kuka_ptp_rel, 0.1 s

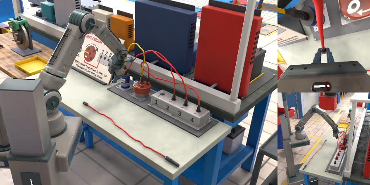R joints 37 35 4 102 29 39 -3, 550 -240 113, 29 21 -93, -74 -56 -36, 16. Torso joints 531. Base. Camera -1117 -479 983, 87 5 -49, 6 -100 1

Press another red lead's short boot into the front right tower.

PTP_REL {A1 2.90, A2 -1.07, A3 2.12, A4 1.66, A5 0.28, A6 -3.57, A7 -6.57}
GRIP(0.4)
